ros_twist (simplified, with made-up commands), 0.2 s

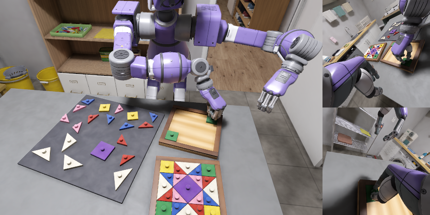R 416 239 41, 1 0 -100, 68 73 0, 3, tips 15 32 125, 16 58 127, 7 44 66, -10 42 59. L 446 404 151, 0 0 -100, -76 65 0, 25, tips 15 -27 124, 21 -67 125, 4 -67 125, -12 -67 122. Base. Camera 1040 86 638, -74 -8 -67, -11 99 1

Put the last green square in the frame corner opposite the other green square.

right_twist: {linear: {x: 0.000, y: 0.000, z: -0.002}, angular: {x: 0.00, y: 0.00, z: 0.00}}
right_gripper: {position: 0.005}
right_thumb: {thumb_x: 0.004, thumb_y: -0.011, thumb_z: 0.001}
right_index: {index_x: 0.000, index_y: 0.012, index_z: 0.002}
right_middle: {middle_x: 0.000, middle_y: 0.000, middle_z: 0.000}
right_ring: {ring_x: 0.000, ring_y: 0.000, ring_z: 0.000}
left_twist: {linear: {x: 0.000, y: 0.000, z: 0.000}, angular: {x: 0.00, y: 0.00, z: 0.00}}
left_gripper: {position: 0.025}
left_thumb: {thumb_x: 0.000, thumb_y: 0.000, thumb_z: 0.000}
left_index: {index_x: 0.000, index_y: 0.000, index_z: 0.000}
left_middle: {middle_x: 0.000, middle_y: 0.000, middle_z: 0.000}
left_ring: {ring_x: 0.000, ring_y: 0.000, ring_z: 0.000}
cmd_vel: {linear: {x: 0.000, y: 0.000}, angular: {z: 0.00}}
